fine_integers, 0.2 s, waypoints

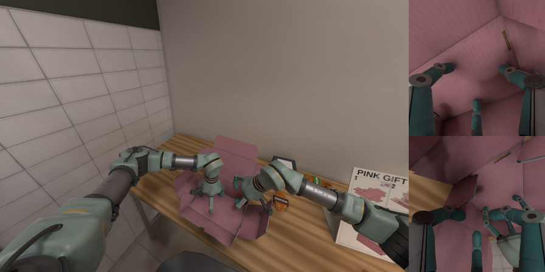R 514 35 889, 20 40 -89, -37 87 31, 45, tips 0 -30 132, 27 16 133, -27 15 132. L 489 157 817, 0 -1 -100, 15 99 -1, 93, tips 0 54 147, 49 -25 146, -47 -28 147. Base. Camera 106 34 1427, 79 32 -52, 38 -93 0
51435,3461,88893,-4868,27679,5398,4493,0,-2958,13154,2684,1554,13252,-2667,1543,13242,48887,15655,81710,2293,31321,-166,9313,0,5407,14656,4901,-2527,14636,-4690,-2773,14655,0,0,0

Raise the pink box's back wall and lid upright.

51222,3555,88468,-4915,27753,5529,4604,0,-3090,13290,2689,1566,13244,-2611,1575,13216,48913,15963,80446,2091,31334,105,9410,0,5526,14670,4235,-3039,14786,-5063,-2468,14754,9,27,9
